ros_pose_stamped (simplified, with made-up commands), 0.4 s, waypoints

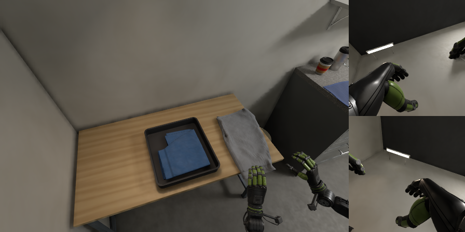R 407 -118 184, 91 42 -3, 3 1 100, 67, tips 15 6 125, 21 88 125, 4 88 125, -12 89 122, -27 90 109. L 406 72 184, 91 -41 -4, -4 0 -100, 67, tips 15 -6 124, 21 -88 125, 4 -88 126, -13 -89 121, -28 -90 109. Base. Camera 148 520 1029, 64 -16 -75, -28 -96 -4
right_pose: {position: {x: 0.4071, y: -0.1179, z: 0.1841}, orientation: {x: 0.388, y: 0.605, z: 0.586, w: 0.374}}
right_gripper: {position: 0.0673}
right_thumb: {thumb_x: 0.0152, thumb_y: 0.0056, thumb_z: 0.1246}
right_index: {index_x: 0.0210, index_y: 0.0877, index_z: 0.1252}
right_middle: {middle_x: 0.0042, middle_y: 0.0880, middle_z: 0.1253}
right_ring: {ring_x: -0.0122, ring_y: 0.0888, ring_z: 0.1218}
right_little: {little_x: -0.0274, little_y: 0.0905, little_z: 0.1088}
left_pose: {position: {x: 0.4064, y: 0.0722, z: 0.1839}, orientation: {x: -0.395, y: 0.601, z: -0.585, w: 0.374}}
left_gripper: {position: 0.0672}
left_thumb: {thumb_x: 0.0153, thumb_y: -0.0057, thumb_z: 0.1245}
left_index: {index_x: 0.0209, index_y: -0.0879, index_z: 0.1253}
left_middle: {middle_x: 0.0042, middle_y: -0.0880, middle_z: 0.1257}
left_ring: {ring_x: -0.0126, ring_y: -0.0887, ring_z: 0.1214}
left_little: {little_x: -0.0276, little_y: -0.0898, little_z: 0.1090}
base: {forward: 0.0000, left: 0.0000, turn_left: 0.000}

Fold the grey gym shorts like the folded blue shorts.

right_pose: {position: {x: 0.4069, y: -0.1183, z: 0.0820}, orientation: {x: 0.388, y: 0.605, z: 0.586, w: 0.374}}
right_gripper: {position: 0.0671}
right_thumb: {thumb_x: 0.0154, thumb_y: 0.0055, thumb_z: 0.1246}
right_index: {index_x: 0.0210, index_y: 0.0876, index_z: 0.1252}
right_middle: {middle_x: 0.0044, middle_y: 0.0878, middle_z: 0.1253}
right_ring: {ring_x: -0.0122, ring_y: 0.0889, ring_z: 0.1218}
right_little: {little_x: -0.0278, little_y: 0.0898, little_z: 0.1085}
left_pose: {position: {x: 0.4064, y: 0.0716, z: 0.0815}, orientation: {x: -0.395, y: 0.602, z: -0.585, w: 0.374}}
left_thumb: {thumb_x: 0.0154, thumb_y: -0.0058, thumb_z: 0.1245}
left_index: {index_x: 0.0209, index_y: -0.0881, index_z: 0.1253}
left_middle: {middle_x: 0.0042, middle_y: -0.0882, middle_z: 0.1257}
left_ring: {ring_x: -0.0128, ring_y: -0.0887, ring_z: 0.1212}
left_little: {little_x: -0.0278, little_y: -0.0908, little_z: 0.1087}
